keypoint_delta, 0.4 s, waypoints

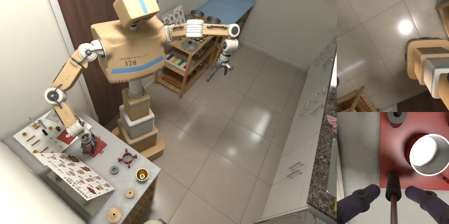R -403 1238 571, 0 100 0, 57 0 82, 29, tips 0 -23 146, 0 23 146. L 403 802 925, 0 100 0, -86 0 -50, 126, tips 0 75 146, 0 -74 147. Base. Camera 1305, 8 79 60, 99 -10 0

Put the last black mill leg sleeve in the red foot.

R500481500497501496502501503t500498500i500503500 L500500500500500500500500500
